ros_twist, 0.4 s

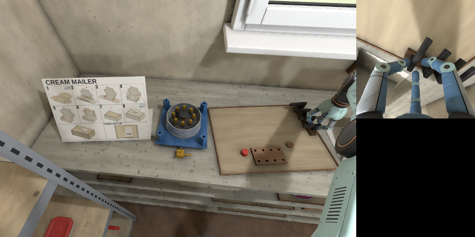R 678 -225 897, 6 -7 -100, 93 38 3, 28, tips 0 -22 147, 20 11 147, -19 11 147. Base. Camera 40 234 1545, 56 20 -81, 33 -94 0

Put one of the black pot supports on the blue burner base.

twist: {linear: {x: -0.001, y: 0.000, z: -0.005}, angular: {x: 0.00, y: 0.00, z: 0.00}}
gripper: {position: 0.000}
thumb: {thumb_x: 0.000, thumb_y: 0.036, thumb_z: -0.018}
index: {index_x: -0.047, index_y: -0.027, index_z: -0.026}
middle: {middle_x: 0.043, middle_y: -0.026, middle_z: -0.026}
cmd_vel: {linear: {x: 0.000, y: 0.000}, angular: {z: 0.000}}
